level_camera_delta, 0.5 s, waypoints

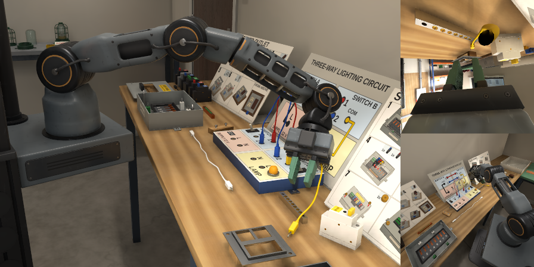R 219 407 826, -32 74 -59, 88 1 -47, 23. Base. Camera 492, 0 35 94, 100 -1 0

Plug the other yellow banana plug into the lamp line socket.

R505512482489495507500 B500500500
